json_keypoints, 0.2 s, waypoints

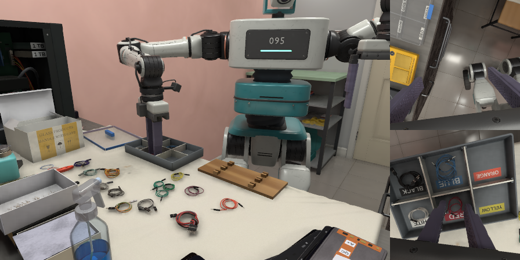R 405 -343 18, 0 0 -100, 72 70 0, 36. L 315 265 182, 0 0 -100, 0 -100 0, 128. Camera 1098 -43 331, -92 -23 -31, -24 97 0
{"right": {"points": [405.1, -343.1, 138.0, 384.9, -362.4, 18.0, 425.0, -323.6, 18.0]}, "left": {"points": [314.6, 265.1, 301.9, 314.7, 191.2, 181.9, 314.6, 339.2, 181.9]}}

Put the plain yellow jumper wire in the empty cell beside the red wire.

{"right": {"points": [408.0, -339.9, 162.8, 388.2, -359.5, 42.8, 427.7, -320.0, 42.9]}, "left": {"points": [314.6, 265.2, 301.9, 314.7, 191.3, 181.9, 314.5, 339.3, 182.0]}}
